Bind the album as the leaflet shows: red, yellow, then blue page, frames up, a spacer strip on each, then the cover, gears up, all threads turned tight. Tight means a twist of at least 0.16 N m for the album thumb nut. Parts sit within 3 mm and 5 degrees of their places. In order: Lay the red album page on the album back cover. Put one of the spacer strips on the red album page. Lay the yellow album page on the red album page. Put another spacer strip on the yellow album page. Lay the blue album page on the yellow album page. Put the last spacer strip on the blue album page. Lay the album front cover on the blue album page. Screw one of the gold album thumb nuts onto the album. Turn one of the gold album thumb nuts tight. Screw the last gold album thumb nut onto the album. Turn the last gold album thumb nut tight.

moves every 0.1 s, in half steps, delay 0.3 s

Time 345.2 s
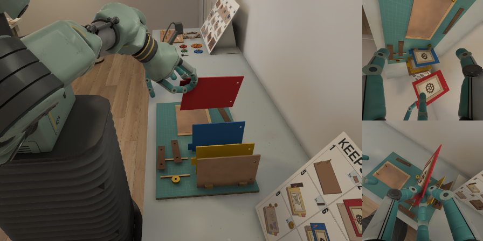C538 R502584404557572539530526408001t500488646i505504645m495504646e450540313 L489610447553570452564504577142t500582647i571459647m429459647e448606533

R457588544545456521500e545630458
R462604537538462518500e541626472
R467604529530470515500e533614481
R474592524525476512500
R479568519517482509500
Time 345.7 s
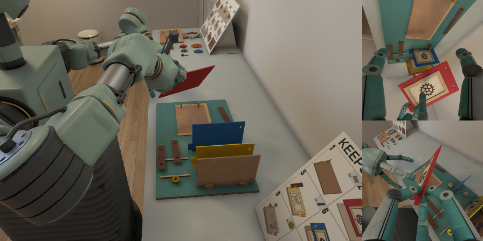C538 R492595415525559577550560438001t500488646i505504645m495504646e459565302 L489610447553570452564505577142t500582647i571459647m429459647e448606533

R486548512511488506500
R491524507
hold
hold
hold
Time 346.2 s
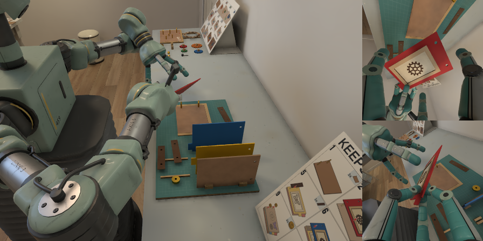C538 R488610419510549586553571453001t500488646i505504645m495504646e463581301 L489610447553570452564504577142t500582647i571459647m429459647e448606533

hold
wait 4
L505506495498500500500
L512516488496502499500
L519526481494502499500
L522530475
